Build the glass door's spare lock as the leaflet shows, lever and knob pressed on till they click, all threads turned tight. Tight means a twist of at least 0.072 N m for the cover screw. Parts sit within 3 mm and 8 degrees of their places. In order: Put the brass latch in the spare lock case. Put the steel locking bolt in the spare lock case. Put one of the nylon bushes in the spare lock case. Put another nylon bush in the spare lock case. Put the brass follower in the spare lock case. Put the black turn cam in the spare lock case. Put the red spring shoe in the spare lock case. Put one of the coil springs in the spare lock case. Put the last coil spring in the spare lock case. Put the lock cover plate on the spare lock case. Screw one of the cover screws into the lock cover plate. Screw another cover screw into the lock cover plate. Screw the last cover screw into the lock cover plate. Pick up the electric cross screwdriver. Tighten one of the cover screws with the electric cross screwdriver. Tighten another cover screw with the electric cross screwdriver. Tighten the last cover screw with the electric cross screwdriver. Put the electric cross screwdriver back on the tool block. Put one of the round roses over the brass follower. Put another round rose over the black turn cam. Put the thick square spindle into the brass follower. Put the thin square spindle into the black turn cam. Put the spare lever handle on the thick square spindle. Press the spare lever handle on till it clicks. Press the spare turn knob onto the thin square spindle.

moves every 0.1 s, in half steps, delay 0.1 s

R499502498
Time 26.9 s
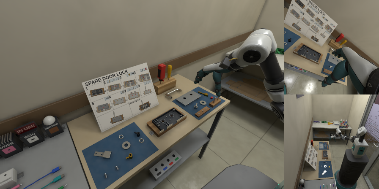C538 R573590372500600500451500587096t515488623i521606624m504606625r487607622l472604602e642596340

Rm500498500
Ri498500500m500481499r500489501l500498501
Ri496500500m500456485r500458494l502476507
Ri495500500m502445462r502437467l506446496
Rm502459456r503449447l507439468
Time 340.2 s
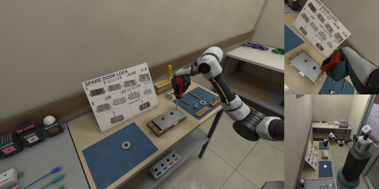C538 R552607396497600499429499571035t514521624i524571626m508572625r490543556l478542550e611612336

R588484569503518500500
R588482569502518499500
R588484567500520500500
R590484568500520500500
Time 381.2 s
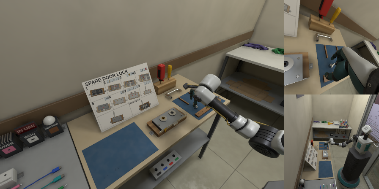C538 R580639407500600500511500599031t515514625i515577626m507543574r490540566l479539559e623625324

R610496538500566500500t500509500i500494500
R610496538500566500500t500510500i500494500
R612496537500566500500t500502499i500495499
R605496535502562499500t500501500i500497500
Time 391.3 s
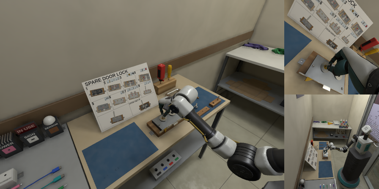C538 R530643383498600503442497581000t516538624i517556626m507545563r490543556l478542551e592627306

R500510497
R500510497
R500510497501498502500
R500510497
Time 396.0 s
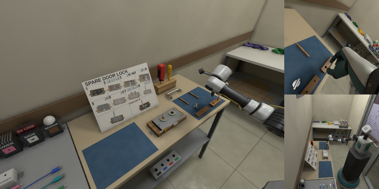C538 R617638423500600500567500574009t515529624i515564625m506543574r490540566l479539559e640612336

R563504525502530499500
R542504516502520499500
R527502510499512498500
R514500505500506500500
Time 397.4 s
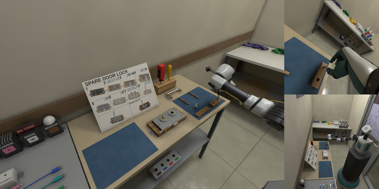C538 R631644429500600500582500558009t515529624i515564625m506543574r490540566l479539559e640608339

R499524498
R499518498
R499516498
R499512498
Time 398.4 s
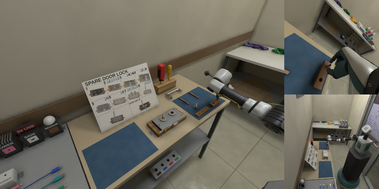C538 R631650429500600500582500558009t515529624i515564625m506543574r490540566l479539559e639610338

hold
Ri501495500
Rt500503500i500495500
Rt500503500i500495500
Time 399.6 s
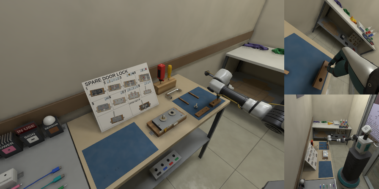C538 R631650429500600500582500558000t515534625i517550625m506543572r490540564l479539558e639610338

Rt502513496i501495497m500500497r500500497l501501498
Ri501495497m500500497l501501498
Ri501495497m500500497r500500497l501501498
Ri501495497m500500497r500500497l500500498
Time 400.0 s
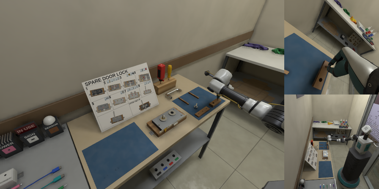C538 R631650429500600500582500558000t515534625i517550625m506543568r490540560l479540555e639610338

hold
R499496498i501495497m500500497r500501497l500500498
R499490498
R499478498
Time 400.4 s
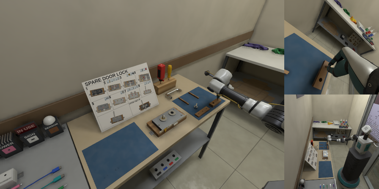C538 R631649429500600500582500558000t515534625i517550625m506543565r491541557l479540553e639610338

R499468498m500501498r499501499l500501499
R496444498
R491416494
R465414486500486500500t503513496m500501500r500502499l500501499
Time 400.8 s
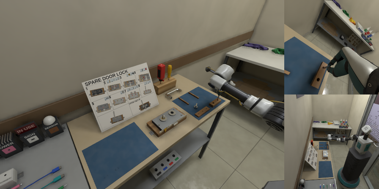C538 R630641429500600500582500558000t515534625i517550625m506544563r490542556l478541551e640608339

R429446470500462500500
R398482458500446500500
R387496454500442500500
R384502454500442500500
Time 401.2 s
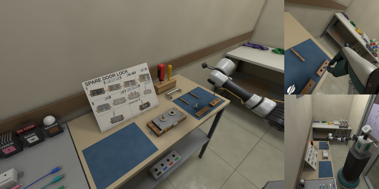C538 R615631423500600501563499577000t516534625i517550625m506545563r490543556l478542551e642608339

R384502454502442499500
R382502455502442499500
R382500455501442502500
R382500455501442502500
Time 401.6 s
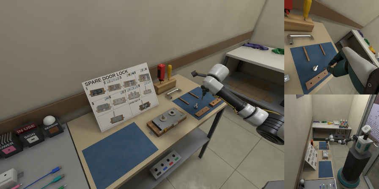C538 R592631413501600502527498596000t516534625i517550625m506545563r490543556l478542551e633617333

R385502455501444502500i501496498
R383502452500442500500
R384502454500442500500
R384502454501442502500
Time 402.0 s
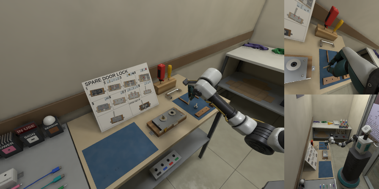C538 R568631404500600502487498599000t516534625i517550625m506545563r490543556l478542551e619623326

R385502455501444502500
R400506459501450502500
R430514472501464502500
R463522483500480500500
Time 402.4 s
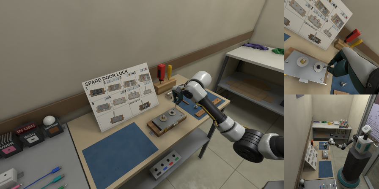C538 R546632395499600503450497586000t516534625i517550625m506545563r490543556l478542551e603625319

R487526492500492500500
R498522497
hold
Rt503514496i500496498
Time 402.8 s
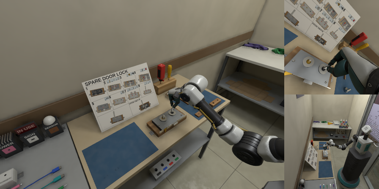C538 R544636394499600502447497584000t516534625i517550625m506545563r490543556l478542551e603625318

R500500497
hold
hold
hold
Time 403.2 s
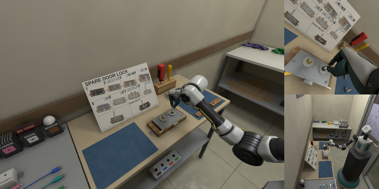C538 R544636394499600502447497585000t516535625i517551625m506545563r490543556l478542551e603626318

hold
R499502498
R499508498
R499510498502498499500
R502510499
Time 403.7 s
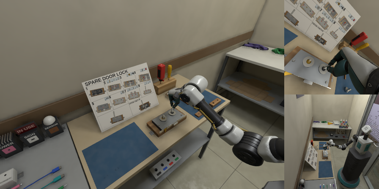C538 R544636394499600502447497585000t516535625i517551625m506545563r490543556l478542551e603626318

R502508499
R500510497
R499510498
R499510498
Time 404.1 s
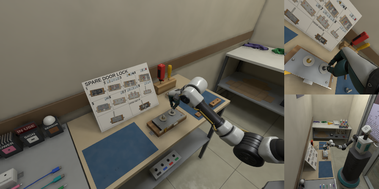C538 R544638394499600503446497584000t516535625i517551625m506545563r490543556l478542551e603626317

R499510498500498500500
R500512497
R500512497500498500500
R500512497500498500500
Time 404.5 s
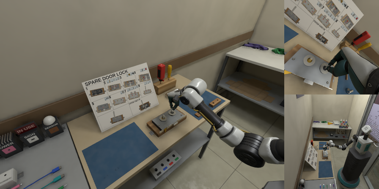C538 R544640394499600503445497584000t516535625i517551625m506545563r490543556l478542551e604626317

R499510498
R499510498500498500500
R499512498
R500512497500498500500
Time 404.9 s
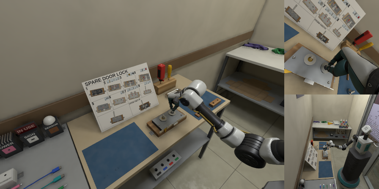C538 R544643394499600502444497583000t516535625i517551625m506545563r490543556l478542551e605627316

R500512497500498500500t501513495i501495497
R500510497501496502500
R499510498
R500510500
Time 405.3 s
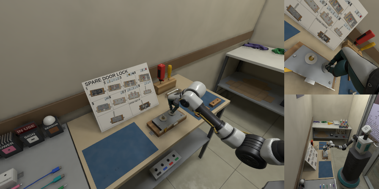C538 R544645394499600503443497582000t516535624i517551625m506545563r490543556l478542551e606627316

R499512498500498500500
R500512497
R500510497
hold
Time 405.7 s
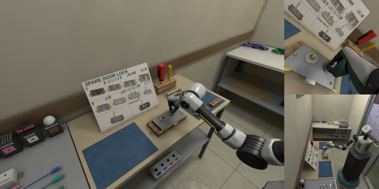C538 R544647394498600503441497581000t516535624i517551625m506545563r490543556l478542551e606628315

hold
Rt502510497i501496498
Rt500503499i500499500
Rt500499500i500501500
Rt500497500i499503501
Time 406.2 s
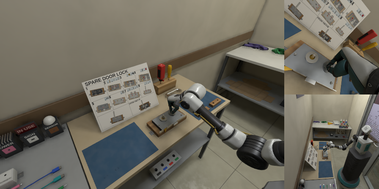C538 R544647394498600503442497581000t516535624i517552626m506545563r490543556l478542551e606628315

Rt500495500i499504501
Rt500489500i498516500m500499505r500498504l500498503
Rt499488500i498514498m500500506
Rt499490500i498514497m500499504r500498507l501498506
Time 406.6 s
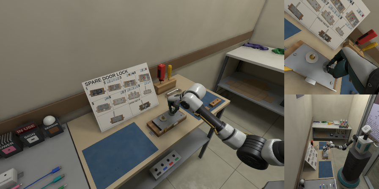C538 R544647394498600503442497581009t516527624i516558626m506544566r490542557l478541552e606628315

Rt499495500i499506498m500498504r500500504l501499503
Rt500502501i500499501m500499504r500500502
Rt500504501i500496502m500500505r500500502l500500502
Rt500505500m500500502
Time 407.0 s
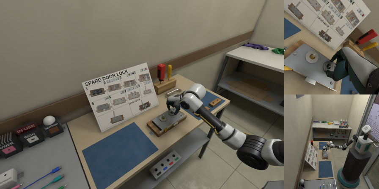C538 R544648394498600503442497581019t515521624i515568624m506543570r490541562l479540556e607628315

Rm500500502r500500502
Rt500503500r500500502l500500502
hold
Rr500499501
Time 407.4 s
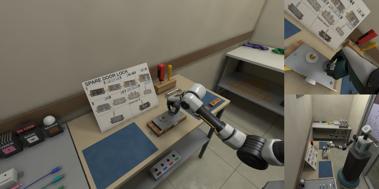C538 R544647394498600503442497581013t515526624i515564626m506543573r490541565l478539559e606628315

R499500498r500499501
R499494498l501500500
R499486498
R499478498
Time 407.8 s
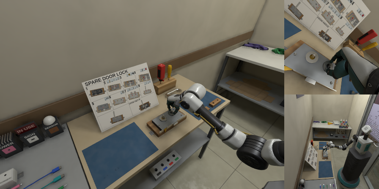C538 R544647394498600503442497581012t515527625i515564626m506543574r490540566l478539559e606628316

R500474500t500503500
R502462499
R500452497t500503500
R500454497
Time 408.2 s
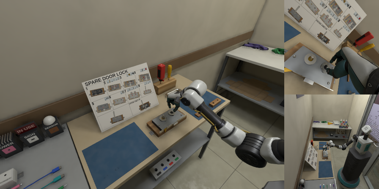C538 R544640394498600503442497581009t515529625i515564626m506543574r490540566l479539559e605626318

R499468498
R499486498
hold
hold
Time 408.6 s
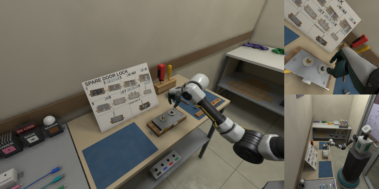C538 R544634394498600503442497581008t515530625i515564626m506543574r490540566l479539559e604625319

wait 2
R500500497t500499500i500502500m500500501
Rt500490502i500512502m499501512
Rt499475502i502525502m498515535
Rt500464499i505534499m498537546
Rt500467496i505529496m499557537
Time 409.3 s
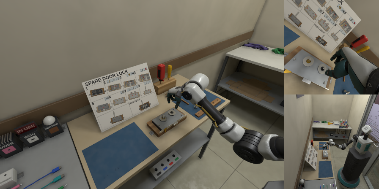C538 R544634394498600503442497581036t514514627i516582628m505549599r490540566l479539559e604625319

Ri507517496m502546516
Ri505507498m502529503
hold
hold
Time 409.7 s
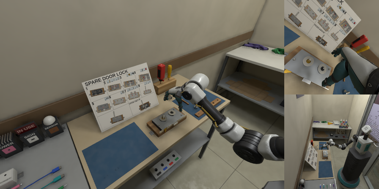C538 R544634394498600503442497581096t515488623i524605624m506603625r490540566l479539559e604625319

hold
Rm500501500
R499500496t500506502i500496502m500497500
R507500475t500518502i500483502m500488500
R515500452i500485501
R519502439i500490500m500488500
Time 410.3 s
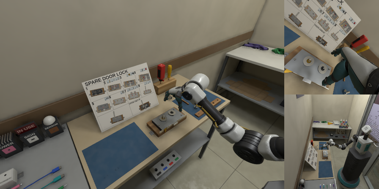C538 R544634393498600503442497581092t515494624i524600626m506602625r490540566l479539559e604626319

R519500444t500509499i500492499m500488500
R514502455t500512500i500489500m500488500
R509502468t500512500i500489500m500488500
R504502482t500504500i500495500m500493500
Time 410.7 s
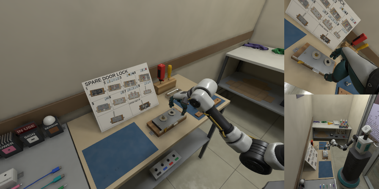C538 R548634381498600503442496581055t515513625i524582626m506584625r490540566l479539559e609631311

Rt500502500i500495500m500495500
Rt500499500i500498500m500499500
Rt500504499i500496499m500498499r500500499l500500499
Rt500500499i500499500m500499500r499500500l500499500
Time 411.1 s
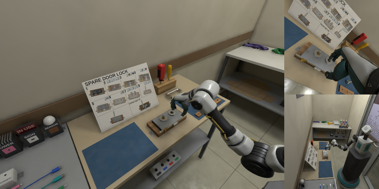C538 R549634380498600503442497581045t515517624i524576625m506578625r490540566l479539559e609631310

Rt500502500m500498500 B502499500
Rt500502500i500499500 B508497500
Rt500501501i499500500 B517492500
Ri499500500r501500500 B527488500
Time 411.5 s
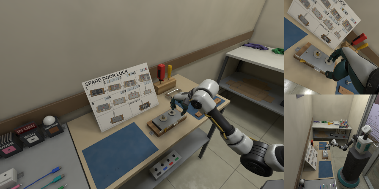C538 R548634382498600503442496581042t515519624i524575625m506576625r489540566l479539559e608631311

Ri500501500 B536484500
B541482501
B542481501
B542481500
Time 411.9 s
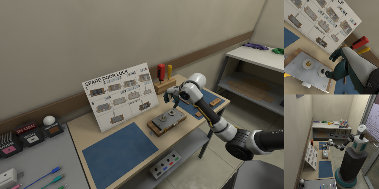C538 R540634398498600503441497581042t515518625i524575625m506576625r490540566l479539559e601631325

R500500497 B539483500
B534485500
B525489501
B516493500
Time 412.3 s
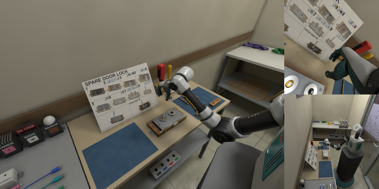C538 R531635415498600502441497581042t515518625i524576625m506576625r490540566l479539559e592631345

hold
hold
hold
hold
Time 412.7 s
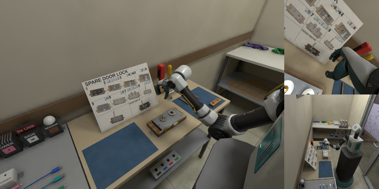C538 R531634415498600503441497581042t515518625i524576625m506576625r490540566l479539559e591631346

hold
hold
hold
R503502500500504500500
R512510513500526503500
